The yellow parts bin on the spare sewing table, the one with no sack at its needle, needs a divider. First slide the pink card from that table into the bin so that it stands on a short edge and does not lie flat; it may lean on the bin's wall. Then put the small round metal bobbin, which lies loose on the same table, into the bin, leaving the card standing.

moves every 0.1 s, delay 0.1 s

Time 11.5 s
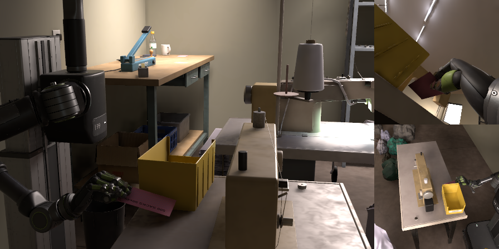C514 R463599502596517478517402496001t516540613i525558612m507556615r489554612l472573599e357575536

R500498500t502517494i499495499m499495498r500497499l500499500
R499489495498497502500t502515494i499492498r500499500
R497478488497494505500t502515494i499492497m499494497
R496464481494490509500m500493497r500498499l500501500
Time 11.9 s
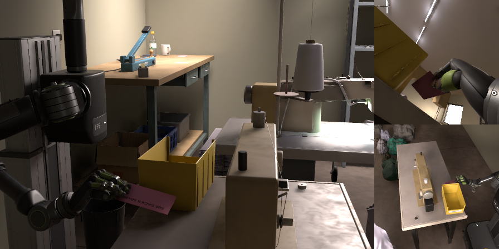C514 R462597501596518480518402498000t516543613i524559612m506556615r489553611l472572599e356574536

R495453477492488511500r500497499l500502500
R498449481491486512500t502516494i499496499m500494498e501453488
R501451488491486512500e505455490
R503454495491485512500
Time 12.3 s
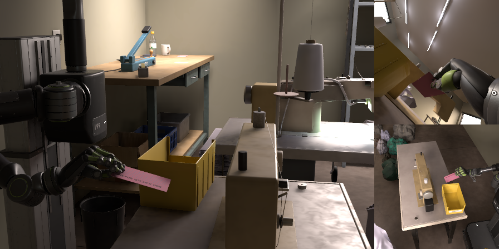C514 R460580493595532494532406512000t516542613i524557611m507555615r489552611l472574599e356558532

R505457499491485512500
R506461503491486512500i500494498l501499500
R508464506491486512500
R509469508491486512500
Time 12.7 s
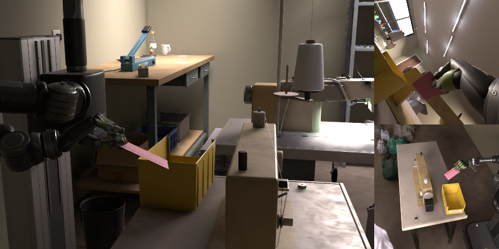C514 R462565493587548507544416531000t516543613i524559612m507555615r489552611l472574599e359544529

R510472509491485513500e517476489
R511476510491485513500e519477489
R512479512492486512500
R513481514492486512500
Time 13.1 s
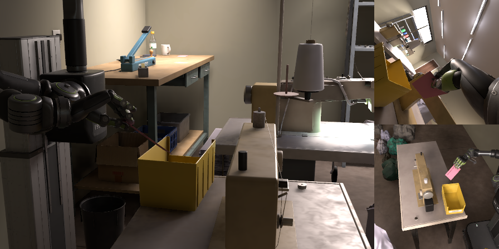C514 R465555497575564517549429550000t516543613i525559612m507555615r489552611l472573599e365534526

R514484514491485512500
R515487515491485512500
R516490516491485512500
R516493518491486512500e527487487
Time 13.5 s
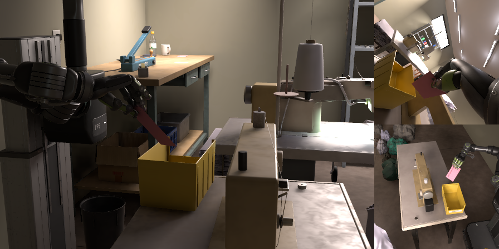C514 R470549502559578522548444567000t516543613i525559612m507555615r489552611l472573599e373529520

R516495519492485512500e527494485
R514498517493487511500e523526472
R512499513494490509500e524561461
R512498511494492507500e530566464
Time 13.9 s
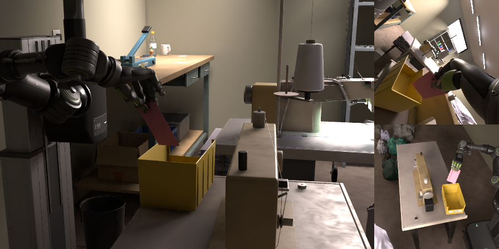C514 R475548509541588523542459581000t516543613i525559612m507555615r489552611l472573599e383529513

R515499514494491508500e545551473
R518501520492488510500e557538480
R521503522491487512500e565529489
R522503523490485513500
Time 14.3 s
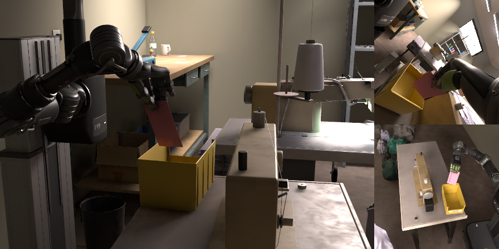C514 R480548514528594519534472590000t516543613i525559612m507555615r489552611l473573599e399551502

R520504522492487512500
R516503518493489510500
R510502512495493506500
R504500506
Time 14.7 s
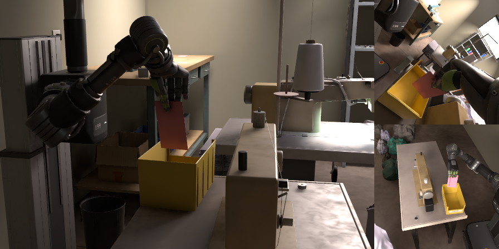C514 R487550521510599512522486597000t516543613i525559612m507555615r489552611l473573599e422556501

hold
hold
hold
Re492489499
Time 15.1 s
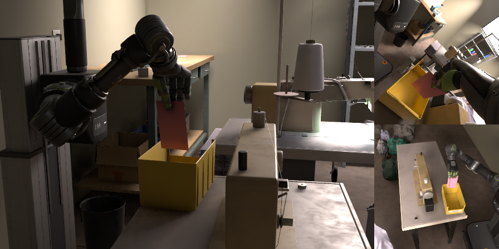C514 R488550522509599511520487597000t516543613i525559612m507555615r489552611l472573599e425556502

Rt502514495i499492498m499493497l500499500
hold
R499505501500498501500
R500513500498495502500t502516494i499495498m499494497l500502500
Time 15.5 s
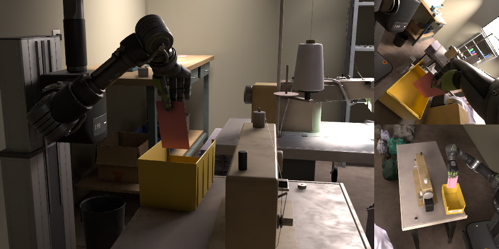C514 R488550522509599511520487597000t516542613i524557611m507554615r489552611l473572599e423554502

R500526500496492503500e497499500
R501538500495491503500e492497499
R500545500496493503500e487500498
R499547501498496502500
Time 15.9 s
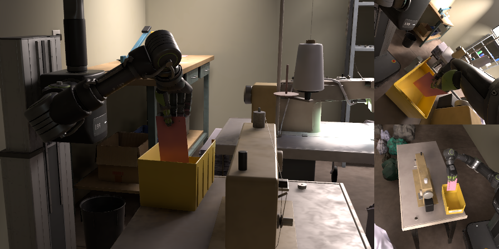C514 R488562521504600507510493599000t516542613i524557611m506554614r489552611l472574599e422554501

R499546501
R500541501
R500532501
R500522501
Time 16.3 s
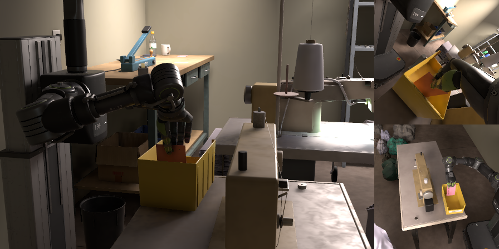C514 R488579521503600506508494599000t516542613i524557611m506554614r489552611l472574599e417556501

R500513501
R500508501
R499505501
R499503501
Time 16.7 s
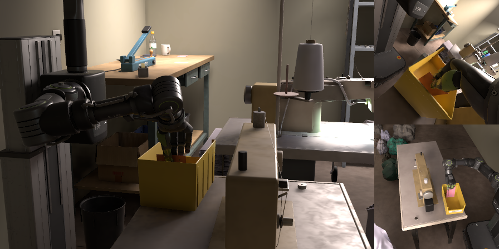C514 R488584521503600506508493599000t515542613i524556611m506554614r489552611l472574599e415557501

hold
hold
Rt501508498i500498500m500497499r500499500
Rt500501500i500501500m500499500r500499500
Rt500499500m500501500r500501500l500501500
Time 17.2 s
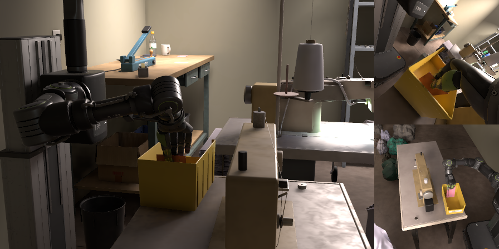C514 R488584521503600506508494599000t515541614i524556611m506554614r489552611l472574599e415557501

Rt500499499i500502500m500502499r500499499l500502500
Rt500499499i500502501m500503500r500504501l500503500
Rt500498499i500503501m500503500r500506501l500503499
Rt501494499i500506501m500509500r500515501l500505499
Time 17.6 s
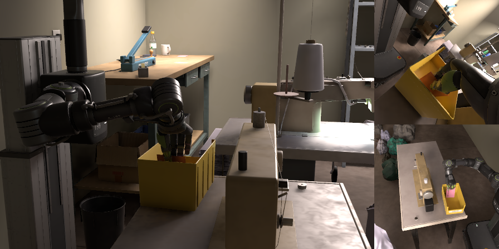C514 R488585521503600506508494599002t515539614i524559611m506555614r489549610l472575599e415557501

Rt501495500l500504499
Rt501498500i501504501r500510500l500502500
Rr500506500l500499500
R500498501l499498500
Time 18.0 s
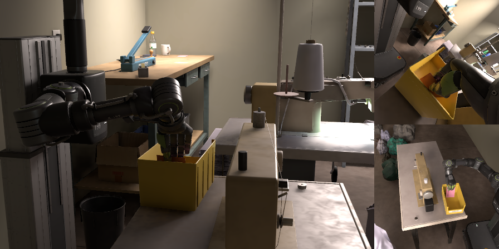C514 R488585521503600506508494599012t516534613i524561612m506564614r489561611l473577598e415557501

R500495501l500497501
R500490501l500496501
R500484501l500496501
R500477503l500496501
